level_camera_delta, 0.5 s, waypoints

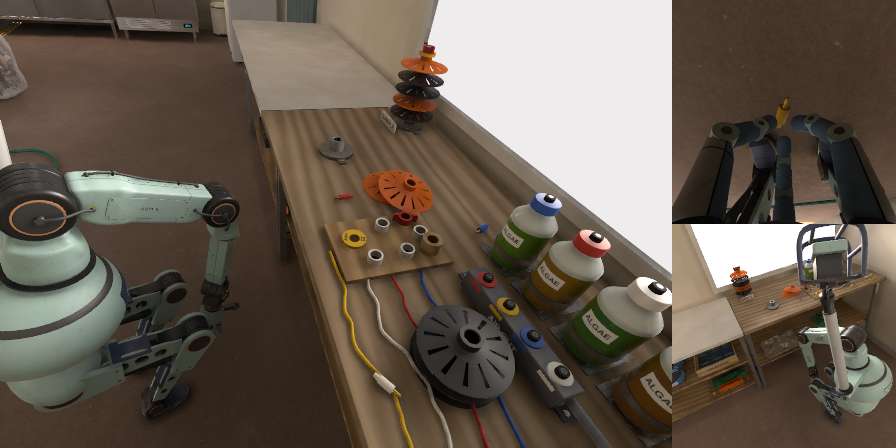R -368 1200 650, -20 97 -12, 0 -12 -99, 20, tips 0 -18 146, 15 9 146, -16 9 146. Base. Camera 1324, 7 67 74, 99 -10 0

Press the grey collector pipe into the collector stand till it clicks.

R502480474487494504499t500501500i499500500m501500500 B500500500
